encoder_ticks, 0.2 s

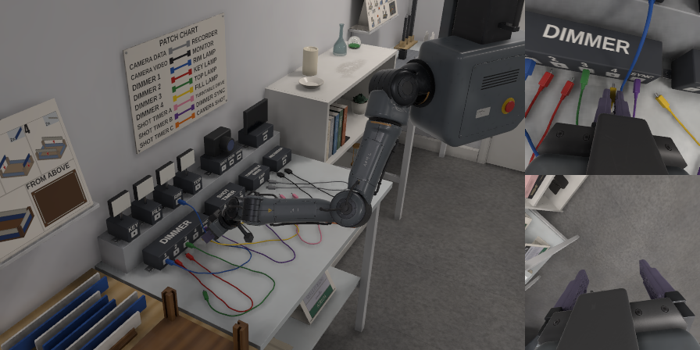R joints 83 69 -102 88 -71 -2 109, 448 -490 176, 0 0 -100, 0 -100 0, 94. L joints -21 27 38 81 -31 -30 38, 351 679 35, 56 32 -77, 50 -87 1, 11. Torso joints 537. Base. Camera -1008 1194 1126, 76 -40 -51, -47 -88 0
2993,2836,884,3052,1239,2027,3288,94,1812,2352,2479,2970,1695,1710,2484,11,537,0,0,2048

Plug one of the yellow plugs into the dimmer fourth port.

2993,2835,884,3051,1239,2027,3288,94,1830,2367,2476,2944,1690,1714,2482,0,537,0,0,2048
